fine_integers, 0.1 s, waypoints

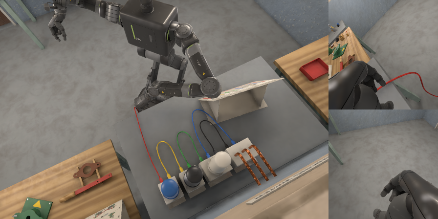R 278 -441 1209, 42 39 -82, 31 -91 -27, 16, tips 15 25 124, 15 69 126, 7 44 74, -10 40 66, -22 39 60. L 356 100 921, 0 0 -100, -65 76 0, 20, tips 15 -22 124, 15 -71 125, 6 -43 74, -10 -40 66, -21 -39 59. Base. Camera 762 541 2089, -34 -24 -91, -45 89 -6
27767,-44129,120911,-26857,-3308,-6824,1613,1502,2524,12434,1481,6891,12573,668,4382,7435,-1011,4024,6588,-2168,3929,5951,35605,9968,92051,-10938,29448,70,2045,1479,-2195,12408,1537,-7136,12513,613,-4344,7402,-965,-4038,6576,-2099,-3910,5949,0,0,0

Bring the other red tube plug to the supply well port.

27743,-44057,120948,-26875,-3313,-6805,1651,1496,2494,12462,1466,6861,12570,663,4391,7455,-1012,4024,6591,-2148,3932,5961,35822,6845,90761,-10411,29829,-105,2113,1491,-2164,12413,1528,-7151,12499,609,-4390,7392,-975,-4007,6523,-2154,-3909,5919,-12,-8,-12
